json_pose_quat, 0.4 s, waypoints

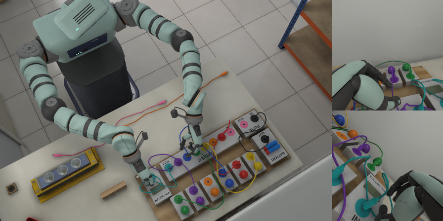R 813 -55 919, 22 0 -98, 98 1 22, 12, tips 14 22 90, 14 56 92, 6 37 62. L 806 108 988, 11 -62 -78, -98 -18 0, 11, tips 13 -23 104, 13 -56 105, 5 -37 63. Base. Camera 1077 -110 2180, -34 18 -92, 50 87 -1
{"right": {"position": [0.813, -0.055, 0.919], "rotation": [0.079, 0.701, 0.705, 0.079], "gripper": 0.012, "thumb": [0.014, 0.022, 0.090], "index": [0.014, 0.056, 0.092], "middle": [0.006, 0.037, 0.062]}, "left": {"position": [0.806, 0.108, 0.988], "rotation": [0.215, 0.724, -0.603, 0.257], "gripper": 0.011, "thumb": [0.013, -0.023, 0.104], "index": [0.013, -0.056, 0.105], "middle": [0.005, -0.037, 0.063]}, "base": [0.000, 0.000, 0.000]}

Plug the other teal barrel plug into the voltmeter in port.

{"right": {"position": [0.813, -0.043, 0.911], "rotation": [0.079, 0.701, 0.705, 0.080], "gripper": 0.010, "thumb": [0.014, 0.023, 0.090], "index": [0.014, 0.056, 0.090]}, "left": {"middle": [0.005, -0.037, 0.064]}}
